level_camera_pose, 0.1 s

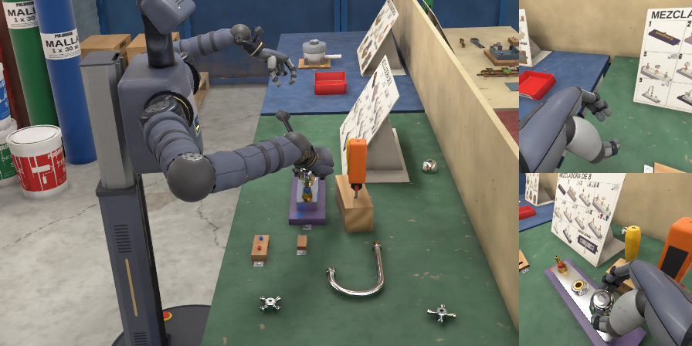R 86 714 1484, -27 77 58, 91 0 42, 39, tips 15 18 124, 24 71 125, 6 73 125, -10 43 55, -22 42 50. L 52 665 2102, 25 87 -43, -86 0 -51, 38, tips 15 -21 124, 23 -74 125, 6 -73 126, -10 -41 66, -21 -39 60. Base. Camera 838, -2 43 90, 100 6 0
R522678621473577558591500542039t500500500i500500500m500500500r500500500l500500500 L513666776525587457414500449038t500500500i500500500m500500500r500500500l500500500 B500500500

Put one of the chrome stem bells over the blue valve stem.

R522682621473577558591500542024t501512498i500495499m500493498r500499500 Lt501500500r500500499l501500499
